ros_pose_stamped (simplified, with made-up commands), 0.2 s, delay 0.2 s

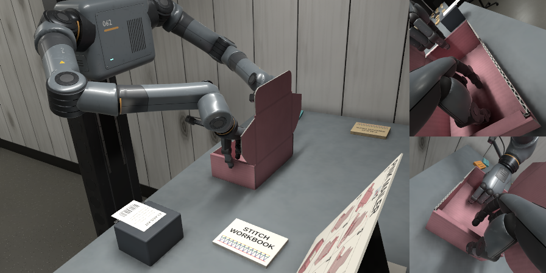R 557 -48 81, -2 3 -100, 5 100 3, 20, tips 16 21 123, 26 70 125, 6 45 72, -13 40 65. L 541 112 18, -1 1 -100, 0 100 1, 26, tips 16 -15 123, 26 -72 123, 6 -44 73, -13 -41 65. Base. Camera 1089 -874 627, -55 71 -43, 81 58 -8
right_pose: {position: {x: 0.5570, y: -0.0476, z: 0.0811}, orientation: {x: -0.024, y: -1.000, z: -0.013, w: 0.011}}
right_gripper: {position: 0.0195}
right_thumb: {thumb_x: 0.0163, thumb_y: 0.0212, thumb_z: 0.1235}
right_index: {index_x: 0.0256, index_y: 0.0697, index_z: 0.1248}
right_middle: {middle_x: 0.0056, middle_y: 0.0447, middle_z: 0.0715}
right_ring: {ring_x: -0.0131, ring_y: 0.0401, ring_z: 0.0648}
left_pose: {position: {x: 0.5412, y: 0.1120, z: 0.0179}, orientation: {x: -0.002, y: -1.000, z: -0.006, w: 0.003}}
left_gripper: {position: 0.0260}
left_thumb: {thumb_x: 0.0162, thumb_y: -0.0153, thumb_z: 0.1230}
left_index: {index_x: 0.0258, index_y: -0.0717, index_z: 0.1233}
left_middle: {middle_x: 0.0056, middle_y: -0.0440, middle_z: 0.0732}
left_ring: {ring_x: -0.0132, ring_y: -0.0410, ring_z: 0.0649}
base: {forward: 0.0000, left: 0.0000, turn_left: 0.000}

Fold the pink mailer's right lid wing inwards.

right_pose: {position: {x: 0.5570, y: -0.0580, z: 0.1271}, orientation: {x: -0.083, y: -0.996, z: -0.018, w: 0.019}}
right_gripper: {position: 0.0217}
right_thumb: {thumb_x: 0.0166, thumb_y: 0.0201, thumb_z: 0.1235}
right_index: {index_x: 0.0255, index_y: 0.0711, index_z: 0.1250}
right_middle: {middle_x: 0.0056, middle_y: 0.0439, middle_z: 0.0739}
right_ring: {ring_x: -0.0133, ring_y: 0.0402, ring_z: 0.0655}
left_pose: {position: {x: 0.5395, y: 0.1135, z: 0.0023}, orientation: {x: -0.001, y: -1.000, z: -0.001, w: 0.007}}
left_gripper: {position: 0.0270}
left_thumb: {thumb_x: 0.0166, thumb_y: -0.0171, thumb_z: 0.1234}
left_index: {index_x: 0.0260, index_y: -0.0757, index_z: 0.1245}
left_middle: {middle_x: 0.0056, middle_y: -0.0440, middle_z: 0.0733}
left_ring: {ring_x: -0.0132, ring_y: -0.0410, ring_z: 0.0650}
